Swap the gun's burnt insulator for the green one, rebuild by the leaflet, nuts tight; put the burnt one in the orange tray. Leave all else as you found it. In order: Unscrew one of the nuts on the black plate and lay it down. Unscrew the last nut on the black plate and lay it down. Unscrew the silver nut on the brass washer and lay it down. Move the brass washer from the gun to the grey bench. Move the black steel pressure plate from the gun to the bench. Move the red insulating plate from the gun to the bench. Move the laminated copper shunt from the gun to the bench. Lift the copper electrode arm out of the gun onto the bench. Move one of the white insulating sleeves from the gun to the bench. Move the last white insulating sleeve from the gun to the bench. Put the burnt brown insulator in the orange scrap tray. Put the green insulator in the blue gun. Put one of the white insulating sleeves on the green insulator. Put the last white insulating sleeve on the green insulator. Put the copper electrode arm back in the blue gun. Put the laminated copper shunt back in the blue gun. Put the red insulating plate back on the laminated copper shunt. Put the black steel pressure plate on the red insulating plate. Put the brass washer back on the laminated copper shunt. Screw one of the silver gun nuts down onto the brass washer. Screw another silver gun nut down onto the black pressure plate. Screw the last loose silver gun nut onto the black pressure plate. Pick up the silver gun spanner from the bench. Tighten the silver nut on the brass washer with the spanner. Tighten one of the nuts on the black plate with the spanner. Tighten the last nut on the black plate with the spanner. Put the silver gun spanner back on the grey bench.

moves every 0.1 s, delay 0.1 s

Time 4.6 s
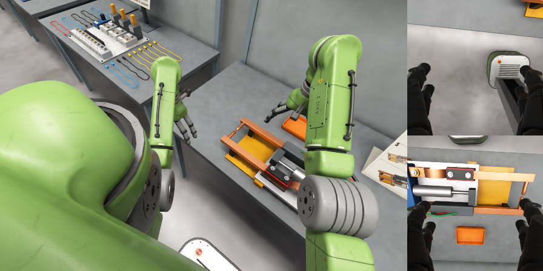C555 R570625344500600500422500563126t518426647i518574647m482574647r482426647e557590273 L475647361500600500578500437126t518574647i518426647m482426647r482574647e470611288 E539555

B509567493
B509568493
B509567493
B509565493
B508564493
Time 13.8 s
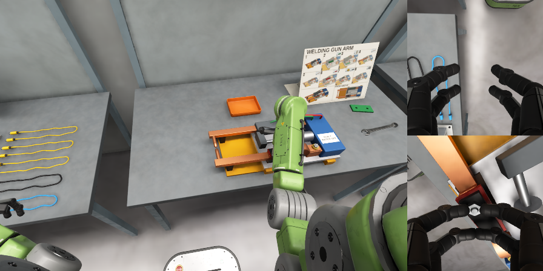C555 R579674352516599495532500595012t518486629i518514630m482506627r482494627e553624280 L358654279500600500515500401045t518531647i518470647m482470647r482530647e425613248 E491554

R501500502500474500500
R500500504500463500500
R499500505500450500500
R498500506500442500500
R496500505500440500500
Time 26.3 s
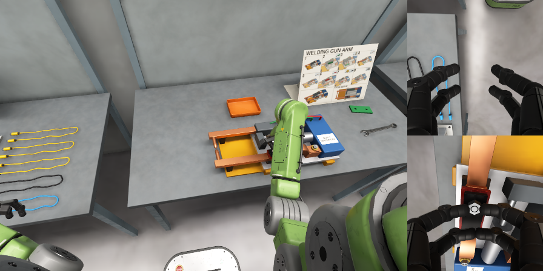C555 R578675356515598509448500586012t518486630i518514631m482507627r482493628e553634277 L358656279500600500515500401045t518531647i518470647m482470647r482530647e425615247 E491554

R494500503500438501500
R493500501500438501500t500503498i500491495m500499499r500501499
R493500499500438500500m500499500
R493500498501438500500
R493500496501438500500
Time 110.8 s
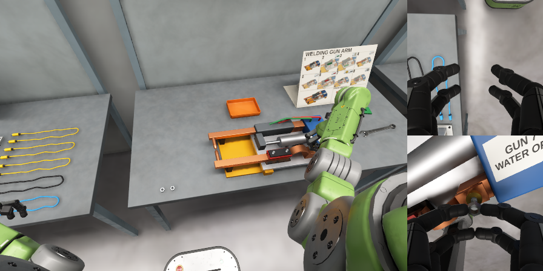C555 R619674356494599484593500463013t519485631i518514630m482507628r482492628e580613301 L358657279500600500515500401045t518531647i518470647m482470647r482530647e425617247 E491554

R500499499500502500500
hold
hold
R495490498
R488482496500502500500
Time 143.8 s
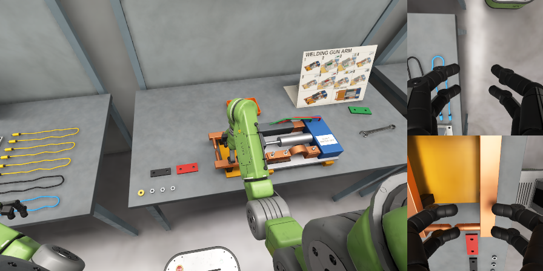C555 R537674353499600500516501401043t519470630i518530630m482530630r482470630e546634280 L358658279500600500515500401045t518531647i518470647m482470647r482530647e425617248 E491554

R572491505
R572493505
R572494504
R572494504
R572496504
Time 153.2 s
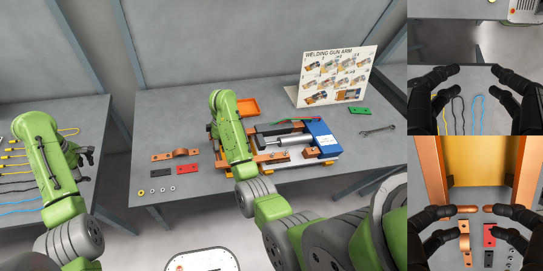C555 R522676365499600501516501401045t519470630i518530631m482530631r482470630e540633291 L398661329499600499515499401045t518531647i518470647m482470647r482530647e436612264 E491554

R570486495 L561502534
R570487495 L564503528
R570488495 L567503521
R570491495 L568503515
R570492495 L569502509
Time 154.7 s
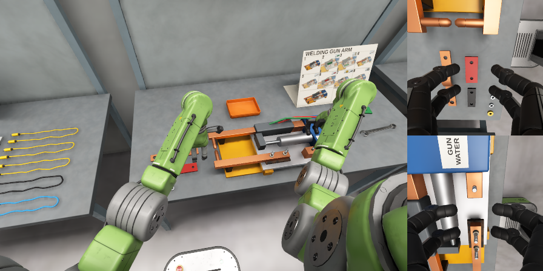C555 R613663359499600500516500401045t519470630i518530631m482530631r482470630e574621295 L498665348499600500515500401045t518531647i518470647m482470647r482530647e467607277 E491554

L568502501e538492520
L569501501e541485520
Re500498500 L567503501e542481520
L561505502
L550509501
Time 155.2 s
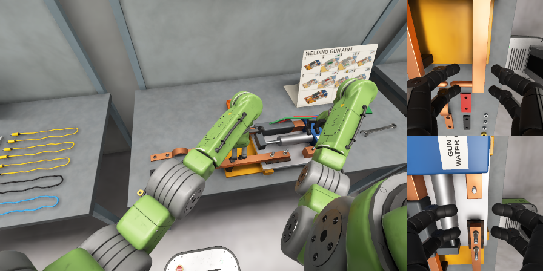C555 R613663359500600500516500401045t519470630i518530631m482530631r482470630e574618295 L537667348498600499515499401045t518531647i518470647m482470647r482531647e492597289 E491554

L532516500
L516520500
L504523500
L499524500
L498525500
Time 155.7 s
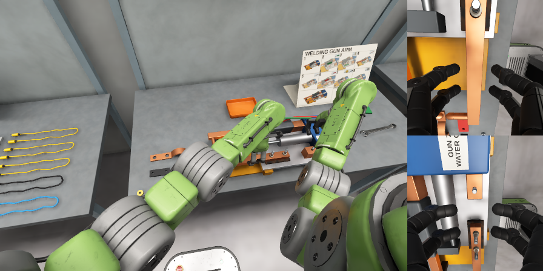C555 R613663359500600500516500401045t519470630i518530631m482530631r482470630e573619295 L549677349499600499515499401045t518531647i518470647m482470647r482531647e500594293 E491554

L498522499t500497500i500503500m500503500r500497500
L499512499t500491500i500508500m500508500r500492500
L498504498t500487500i500512500m500512500r500488500
Lt500487500i500512500m500512500r500488500
Lt500497499i500504499m500504499r500496499
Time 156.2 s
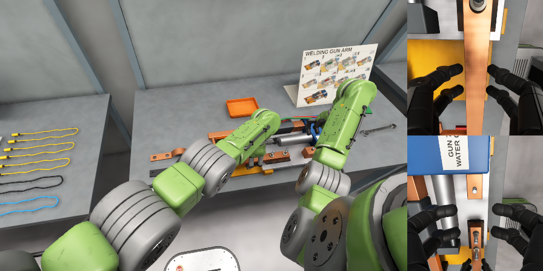C555 R613663359500600500516500401045t519470630i518530631m482530631r482470630e573618295 L549685349499600500515500401030t518523647i518476647m482476647r482524647e501594295 E491554

Lt500487494i500517493m500517493r500482493
Lt500476488i500532483m500532483r500468483
Lt500471484i500539477m500539477r500462477
Lt500472485i500538478m500537478r500462478
Lm500537479r500463479
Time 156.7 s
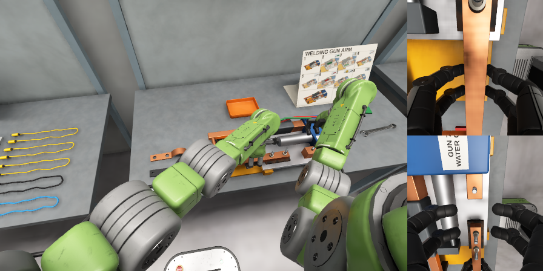C555 R613663359500600500516500401045t519470630i518530631m482530631r482470630e573618295 L549685349500600500515500401023t518519646i518480646m482480645r482520646e501595295 E491554

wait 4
R497499498
R496499498
hold
hold
R499498499
hold
L498492499e497506498
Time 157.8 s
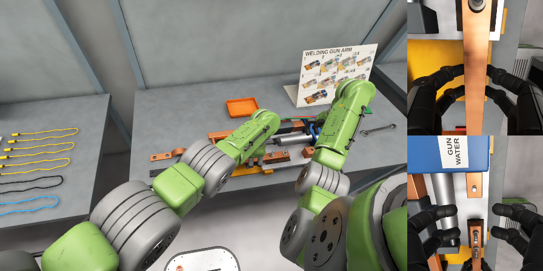C555 R612663359500600500516500401045t519470630i518530631m482530631r482470630e573619295 L549685349500600500515500401023t519519646i518480646m482480645r482520645e501595295 E491554

L498485499e495512496
L498479499
L498473500
L498465499
L499465498501499499500
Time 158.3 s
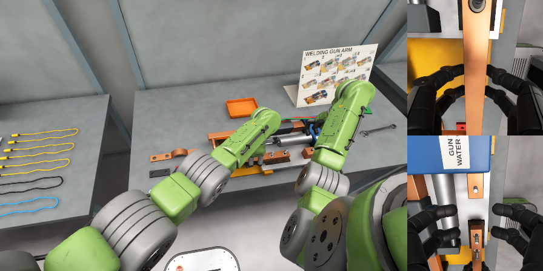C555 R612664358500600500516500401045t519470630i518530631m482530631r482470630e572619293 L548681348499600499515499401023t519519646i518480646m482480646r482520646e497603290 E491554

L499470498
L499476498
L499475500
L500475499
L497473498
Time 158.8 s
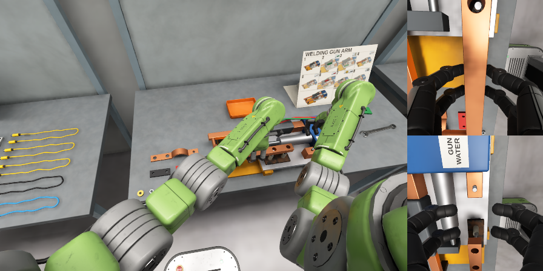C555 R612664358500600500516500401045t519470630i518530631m482530631r482470630e573619294 L549670349500600500516500401023t519519646i518480646m482480646r482520646e497602290 E491554

L492470496
L475474494
L456484491
L439492488
L432494488
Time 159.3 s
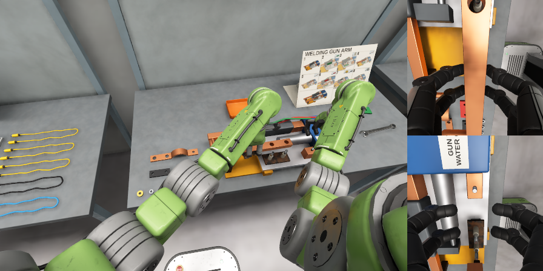C555 R612664358499600500516500401045t519470630i518530631m482530631r482470630e572619294 L540662347500600500516500401023t519519646i518480646m482480646r482520646e490607286 E491554

L429493489
L429495490
L430496492
L430496495
L429496499
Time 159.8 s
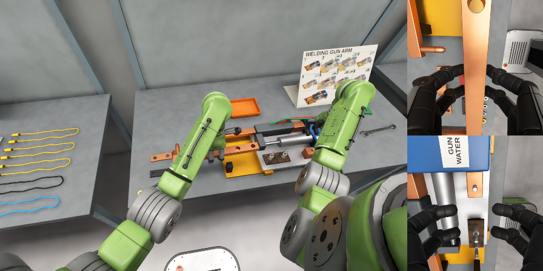C555 R613664359500600500516500401045t519470630i518530631m482530631r482470630e574619294 L503662342501600501516500401023t519519646i518480646m482480646r482520646e467619274 E491554

R498499498t500504500i500498500m500498500r500502500 L428497503
R489501497500500501500t500508500i500495500m500495500r500505500 L429497505
R476504495500500503500i500495500 L429497506
R459507491499500507500t500503500i500495500m500495500r500505500 L430496507
R446511488498500509500t500501500i500495500m500495500r500505500 L429496507
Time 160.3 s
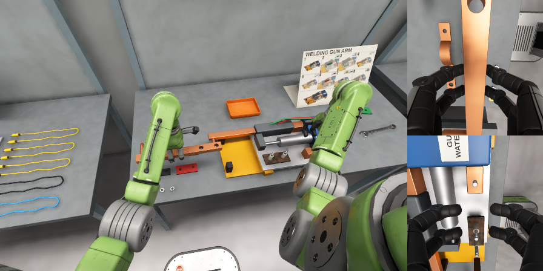C555 R609665358498600500516500401034t519477630i518526631m482526630r482474630e572620293 L471663345501600500516500401023t519519646i518480646m482480646r482520646e456621271 E491554

R444517489498500510500i500496500 L430495506e478495508
R450523490499500509500t500501500 L430495506e477493508
R467530493499500507500t500500499i500497499m500497499r500503499 L431495507
R485536495t500499500i500499500m500499500r500501500 L433494507
R498533498t500501500i500497499m500498499r500502499 L442493506
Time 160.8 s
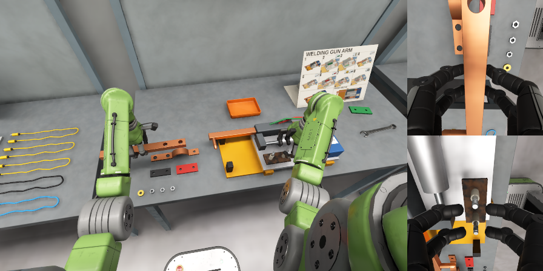C555 R584676354483599497516499401027t519478630i518521630m482521630r482480630e564629286 L432663350501600499516499401023t519519646i518480646m482480646r482520646e442619276 E491554

R501527499i500501501m500501501r500499501 L455494504
R501515498i500501500 L474494501
R501506497 L490493499
hold
hold
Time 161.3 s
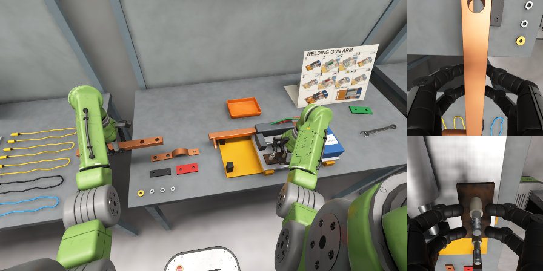C555 R584686354483598497516499401026t519479630i518521630m482521631r482479631e564632285 L416663351501600499516499401023t518519646i518480646m482480646r482520646e437618278 E491554

hold
hold
R501499499
R502499498 L501493498
L501492498
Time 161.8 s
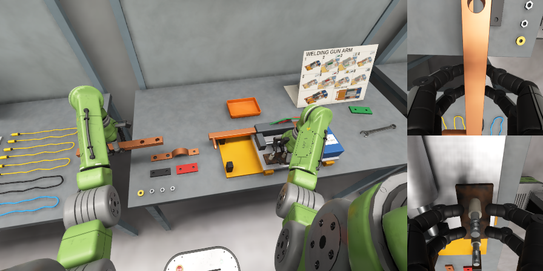C555 R584686354483598497516500401026t519479630i518521630m482521631r482479631e563632285 L416663351500600500516500401023t519519646i518480646m482480646r482520646e437618279 E491554

hold
hold
hold
Rt500504501i500496501m500495500r500505500
Rt500505501
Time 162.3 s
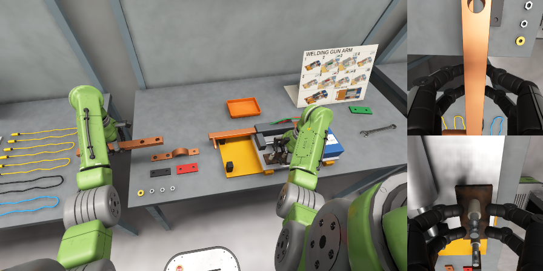C555 R584686354483598497516500401026t519479630i518521630m482521631r482479631e564632285 L416663351500600500516500401023t519519646i518480646m482480646r482520646e437618279 E491554

Rt500505500i500495500m500495500r500505500
Rt500503500i500494500m500495500r500505500
Rt500503500i500494500m500495500r500505500
Rt500503500i500495500m500495500r500505500
Rt500500499i500498499m500498499r500502499
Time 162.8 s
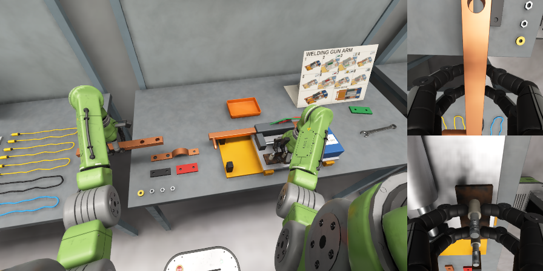C555 R584686354483598497516500401013t519485631i518514632m482513631r482487631e564632285 L416663351500600500516500401023t519519646i518480646m482480646r482520646e437618279 E491554

Rt500502497i500494496m500496497r500504497
Rt500505496i500490494m500493495r500507495
Ri500490494m500493495r500507495
Rt500507497i500489495m500493497r500507497
R500496499
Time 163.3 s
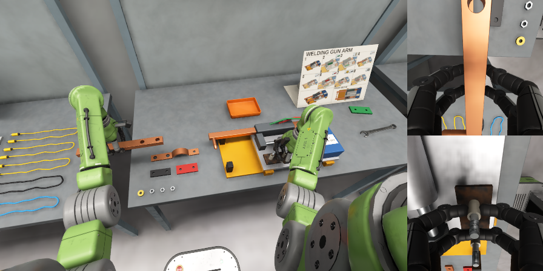C555 R584687354483598497516500401011t519486630i518512630m482507627r482494627e564632285 L416663351500600500516500401023t519519646i518480646m482480646r482520646e437618279 E491554

R500490499t500507497
R500485499
R501483498
R501483498
R500483498
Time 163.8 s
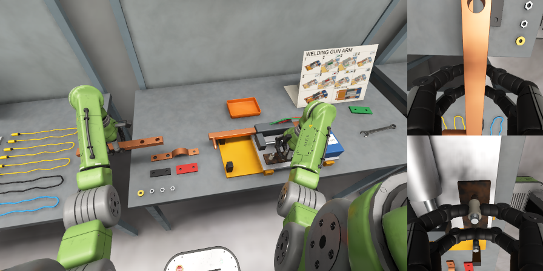C555 R584680354483598497516500401010t519486630i518513631m482506628r482494628e564630285 L416663351500600500516500401023t519519646i518480646m482480646r482520646e437618279 E491554

R500484498
R501483499i500488494
R501482499
R500479498
R494479496e498487500 Le500498503
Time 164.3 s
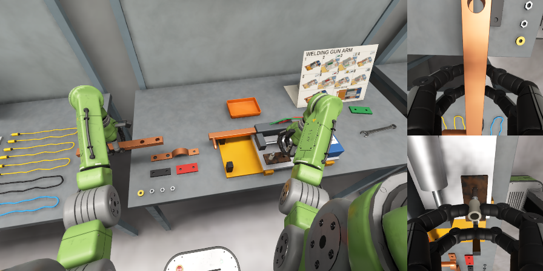C555 R584672354483598497516500401010t519486630i518512631m482506628r482494628e564626286 L416663351500600500516500401023t519519646i518480646m482480646r482520646e437618279 E491554

R481482493
R464489488500500500500
R448497483
R437502482
R433504485
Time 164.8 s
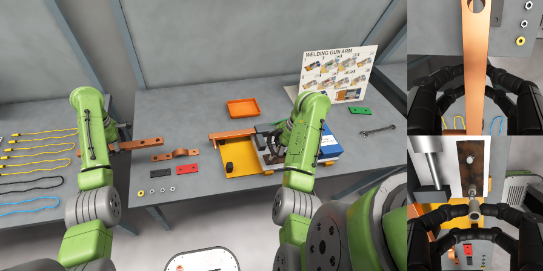C555 R564668349484599498515500401010t519486630i518512631m482506628r482494628e555628278 L416664351500600500516500401023t519519646i518480646m482480646r482520646e437619279 E491554

R433506490
R432508497
R431510497
R429510490
R430510478
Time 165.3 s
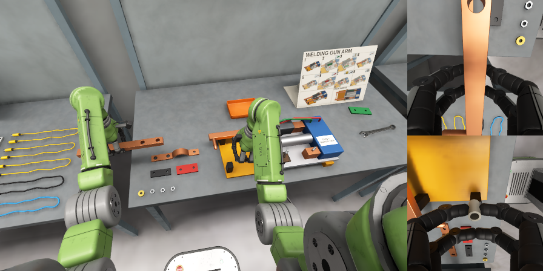C555 R533672346484599497516500401010t519486630i518512631m482506628r482494628e547633274 L416664352500600500516500401023t519519646i518480646m482480646r482520646e437619279 E491554

R432510467
R436514462
R441523464
R452534473
R471545485
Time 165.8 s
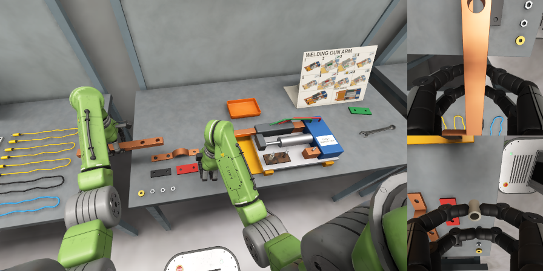C555 R498683331484599497516500401010t519486630i518512631m482506628r482494628e541642265 L416664352500600500516500401023t519519646i518480646m482480646r482520646e438619279 E491554

R486548493t500506497i500488492
R496539497
R499528498
R501522499
R501517498t500504498i500493496m500497498r500503498
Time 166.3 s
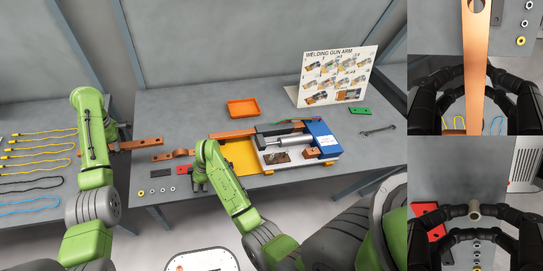C555 R493702328483599496516499401010t519486630i518512631m482506628r482494628e541645262 L416664351500600500516500401023t519519646i518480646m482480646r482520646e437619279 E491554

R502508499t500501500i500499500m500499500r500501500
R502502499t500499500i500501500m500501500r500499500
Rt500498500i500501500m500502500r500498500
Ri500501500m500502500r500498500
Rt500498500i500502500m500503500r500497500
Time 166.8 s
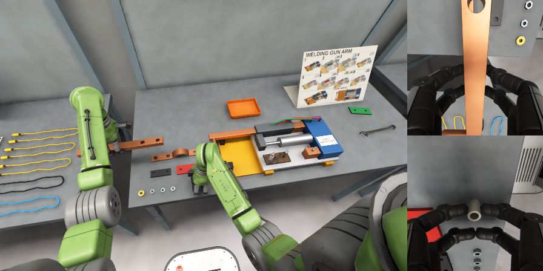C555 R494705329483598497516500401015t519484631i518514631m482508628r482492628e541645262 L416664352500600500516500401023t519519646i518480646m482480646r482520646e438619279 E491554

Rt500493499i500507499m500510501r500490501
Rt500494500m500511502r500489502
Rt500497500m500509502r500491502
Ri500502500
Rr500497501
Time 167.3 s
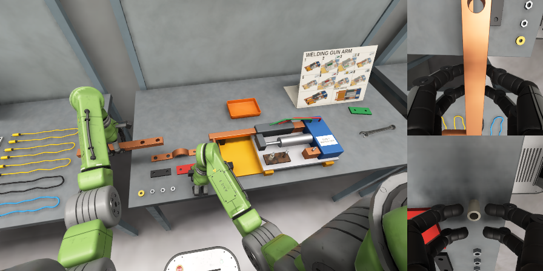C555 R494705329483598497516500401027t519478631i518521630m482519630r482481630e541645262 L416664352500600500516500401023t519519646i518480646m482480646r482520646e438619279 E491554

hold
Rm500501500
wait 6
R502487498
R503474499
R506459500
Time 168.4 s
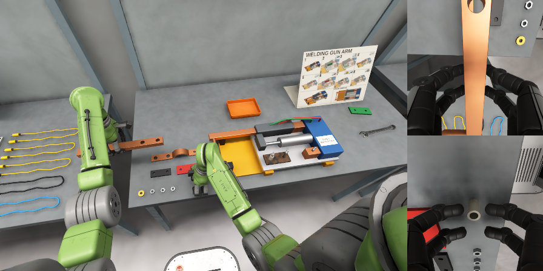C555 R494701329483598497516500401027t519478631i518521630m482521630r482479630e541645262 L416664352500600500516500401023t519519646i518480646m482480646r482520646e438619279 E491554

R513451502
R527452510
R543461520
R556473529
R563484533
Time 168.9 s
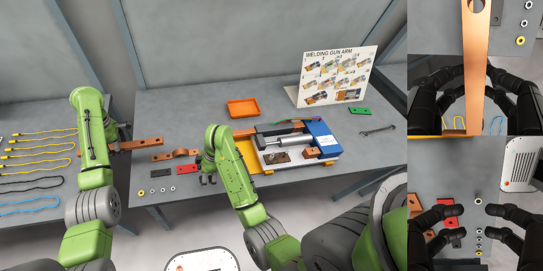C555 R506680335482598498515501401027t519478631i518521630m482521630r482479630e543641267 L416664352501600500516500401023t519519646i518480646m482480646r482520646e438619279 E491554

R568489531
R570489524
R571489512
R570489503
R569490501
